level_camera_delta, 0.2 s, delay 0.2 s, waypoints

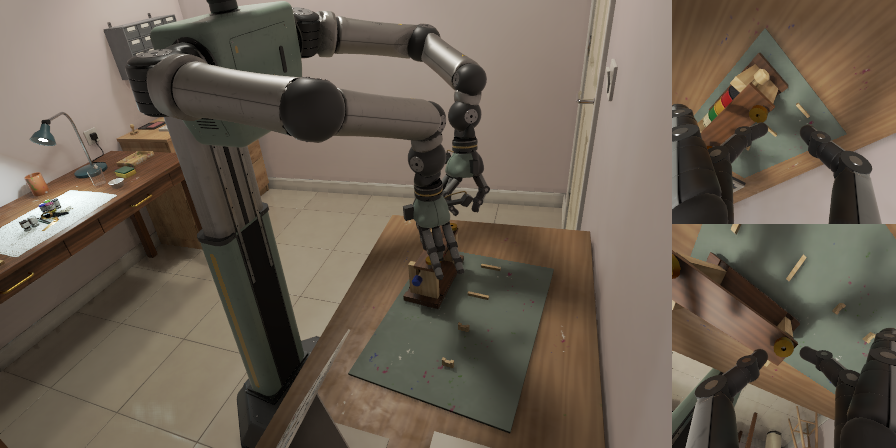R 133 607 855, 0 100 1, 22 1 -98, 37, tips 0 -28 145, 23 101 131, 0 26 147, -23 99 132. L 247 593 1005, -4 98 -19, 97 9 24, 37, tips 0 28 145, 23 -100 131, 0 -27 146, -23 -103 129. Base. Camera 762, -7 51 86, 99 15 0

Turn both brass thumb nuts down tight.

R501500500500500498501t500500500i500503497m500500500r500503497 L478499490514509497501t500500500i500497497m500499500r500500500 B500500500
